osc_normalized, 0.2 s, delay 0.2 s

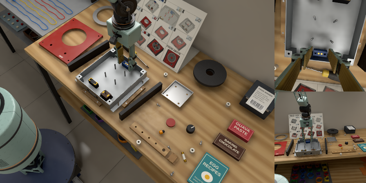R 216 -617 51, 0 0 -100, 75 66 0, 56. Base. Camera -534 -585 947, 54 -6 -84, -12 -99 0

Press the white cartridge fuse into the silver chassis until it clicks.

[-0.001, 0.000, 0.081, 0.000, 0.000, 0.000, 0.36, 0.000, 0.000, 0.000]
